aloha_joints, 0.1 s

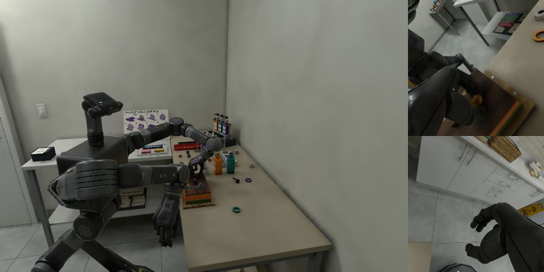R joints 127 34 -125 110 103 -104 164, 410 -251 137, 0 0 -100, -18 -98 0, 32, tips 15 24 124, 24 70 126, 7 70 125, -10 40 66, -21 39 59. L joints 106 47 -110 87 121 -110 -143, 408 301 88, 0 0 -100, 100 -5 0, 19, tips 14 -28 124, 23 -62 125, 7 -64 125, -10 -43 56, -22 -42 51. Torso joints 270. Base. Camera 602 -853 719, -12 94 -32, 99 13 0
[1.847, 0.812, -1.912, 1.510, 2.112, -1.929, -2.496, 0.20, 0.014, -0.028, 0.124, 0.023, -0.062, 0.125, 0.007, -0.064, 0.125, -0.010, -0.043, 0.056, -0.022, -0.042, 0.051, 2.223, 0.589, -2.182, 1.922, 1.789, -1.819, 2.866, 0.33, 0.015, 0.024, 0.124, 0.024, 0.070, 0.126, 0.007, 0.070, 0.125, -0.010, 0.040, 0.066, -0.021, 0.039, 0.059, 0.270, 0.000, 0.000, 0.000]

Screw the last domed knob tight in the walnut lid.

[1.909, 0.757, -1.977, 1.616, 1.965, -1.971, -2.822, 0.05, 0.013, -0.038, 0.122, 0.023, -0.058, 0.124, 0.006, -0.058, 0.123, -0.010, -0.043, 0.056, -0.022, -0.042, 0.051, 2.230, 0.590, -2.179, 1.923, 1.792, -1.823, 2.865, 0.33, 0.015, 0.023, 0.125, 0.024, 0.070, 0.126, 0.007, 0.070, 0.125, -0.010, 0.041, 0.066, -0.021, 0.039, 0.059, 0.268, 0.000, 0.000, 0.000]
